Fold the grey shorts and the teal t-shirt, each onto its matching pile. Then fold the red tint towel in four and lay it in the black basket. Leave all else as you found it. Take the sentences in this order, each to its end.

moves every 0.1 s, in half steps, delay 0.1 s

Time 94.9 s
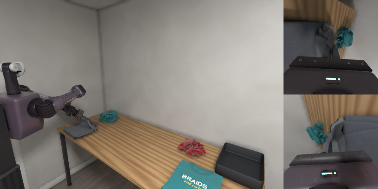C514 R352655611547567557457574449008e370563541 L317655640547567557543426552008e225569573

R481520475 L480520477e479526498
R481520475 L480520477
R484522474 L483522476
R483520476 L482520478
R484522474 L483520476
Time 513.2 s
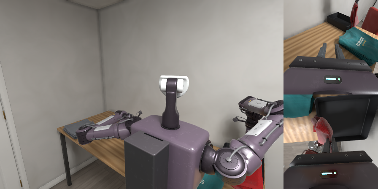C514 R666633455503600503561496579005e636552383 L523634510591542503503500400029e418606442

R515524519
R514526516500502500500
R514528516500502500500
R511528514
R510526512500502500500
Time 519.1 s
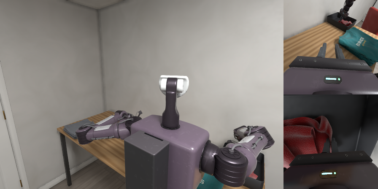C514 R680685482517596521561473575005e636589404 L523634510591542503503500400029e418606442

hold
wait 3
R499488497
R496474494
R496460491499500502500
R494452490
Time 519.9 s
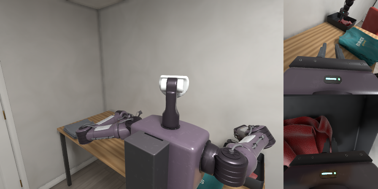C514 R680682482517596521560472575005e637587403 L523634510591542503503500400029e418606442

R491448491499500502500
R492448489
R494448490499500502500
R494448490
R492450489497502501500
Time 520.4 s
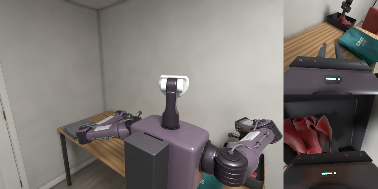C514 R678668480516597520561474575005e638578399 L523634509591542503503500400029e418606442

R493450487496502503500
R492448489
R490448488499500502500
R489450486
R488452483499500502500
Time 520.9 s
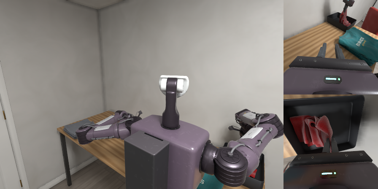C514 R676654477514597518562477575005e638570396 L523634510591542503503500400029e418606442

R487452482
R486452484499500502500
R485452481497500501500
R485452481497500501500
R485450481
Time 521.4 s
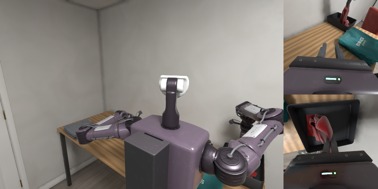C514 R673641473513598517562478576005e638562391 L523634509591542503503500400029e418606442

R485450481499500502500
R484452483
R486452484499500502500
R487452485
R487450485
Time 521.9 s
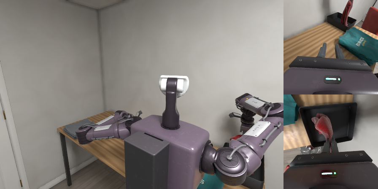C514 R668628469512598516562480576005e636555387 L523634509591542503503500400029e418606442

R487450485
R487452485e479468501
R490460488e480472504
R494472490e488484505
R496486494
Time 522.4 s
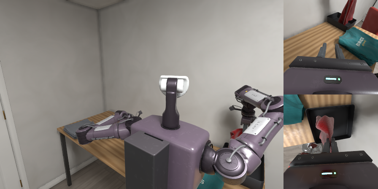C514 R665615466512598516562480576005e633548384 L523634509591542503503500400029e418606442

hold
hold
hold
hold
hold
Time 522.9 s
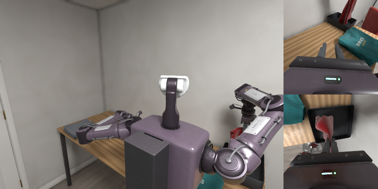C514 R665614466512598516562480576005e632547384 L523634510591542503503500400029e418606442

hold
hold
R500498496499500502500
hold
hold
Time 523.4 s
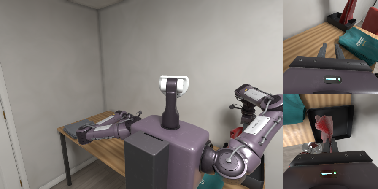C514 R665613466512598516562481576005e632547384 L523634509591542503503500400029e418606442

hold
hold
hold
hold
hold
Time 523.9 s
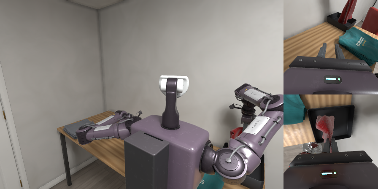C514 R665613466512598515562481576005e632547384 L523634509591542503503500400029e418606442

hold
hold
hold
hold
hold
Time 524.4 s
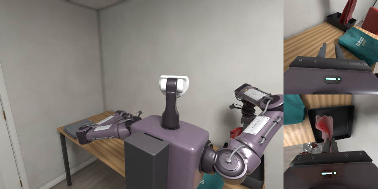C514 R665613466512598515562481576005e632547384 L523634509591542503503500400029e418606442

hold
hold
hold
hold
hold
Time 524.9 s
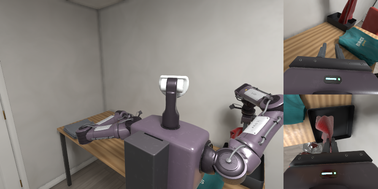C514 R665613466512598515562481576005e632547384 L523634509591542503503500400029e418606442

hold
hold
hold
hold
hold
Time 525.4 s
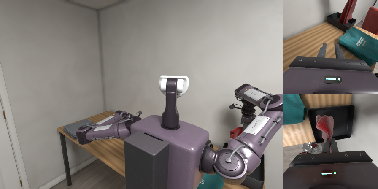C514 R665613466512598515562481576005e632547384 L523634509591542503503500400029e418606442

hold
hold
hold
hold
hold
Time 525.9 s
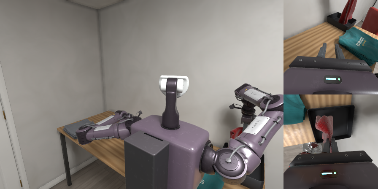C514 R665613466512598515562481576005e632547384 L523634509591542503503500400029e418606442

hold
hold
hold
hold
hold
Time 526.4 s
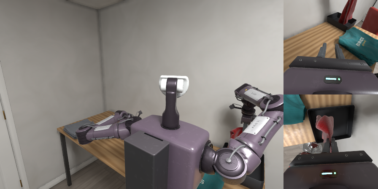C514 R665613466512598515562481576005e632547384 L523634509591542503503500400029e418606442

hold
R499494497502508501500
R499486497504516500500e495492502
R499478497506522501500e489486499
R496472498508528502500e491490500
R496470498508532502500e496494500
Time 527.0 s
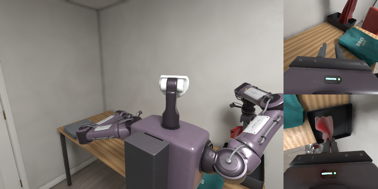C514 R665611466513598517570479569005e631545383 L523634510591542503503500400029e418606442

R498470499508532502500e496494500
R498472499507532504500e491490500
R496472498509532504500e489486499
R496472498510532503500e490490497
R496476498510532503500e496496500
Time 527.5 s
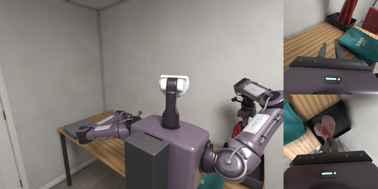C514 R664603467516597520587477543005e629542382 L523634510591542503503500400029e418606442

R495476497511532505500e496492500
R494476499512530508500e493490496
R494478499511530510500e496494496
R494478499511530510500
R493476501512530508500e498494495
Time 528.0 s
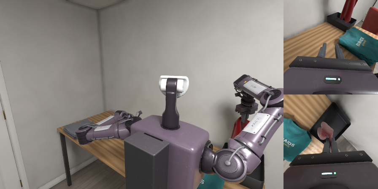C514 R662597467516596524597480513005e628539379 L523634509591542503503500400029e418606442

R491478500512530508500e493490492
R492480498512528508500
R492480498512528508500
R494482499512530508500
R494484499511530510500
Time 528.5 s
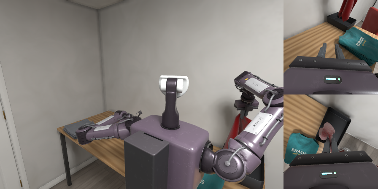C514 R660592468516594529598488487005e628538376 L523634509591542503503500400029e418606442

R495486502511530510500e498498495
R495488502511530510500e495494493
R494490499510530512500e499498497
R496492500508528515500
R497494501507528517500
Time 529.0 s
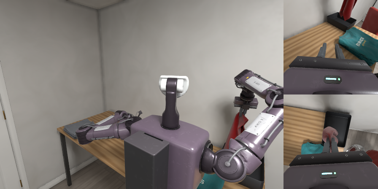C514 R658588469516593534590501456005e628538374 L523634509591542503503500400029e418606442

R496494500505528516500e498500508
R496494498505528516500e493494505
R496492500507528517500
R494494499507528517500
R496496498505528516500
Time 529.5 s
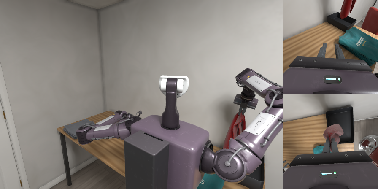C514 R657587470510593535573517434005e628538375 L523634510591542503503500400029e418606442

R498496499505528516500e500502504
R497496501507528517500
R496494500507526517500e502502501
R496494498505526516500
R496494500505528516500
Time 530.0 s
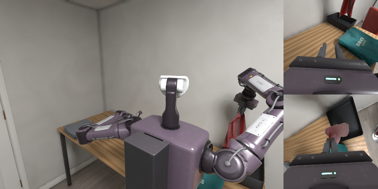C514 R656586471505592538550531419005e629539374 L523634510591542503503500400029e418606442

R496496500506528519500
R497496501507528517500e506504496
R498496499505528516500
R496494498504522513500
R496496498504516511500
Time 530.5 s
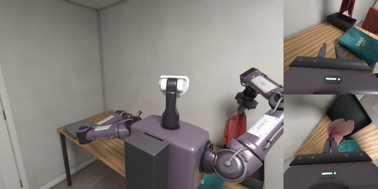C514 R656585472501591542524540412005e631540373 L523634510591542503503500400029e418606442

Re500498500
R502498496502502501500
R500498496
hold
hold
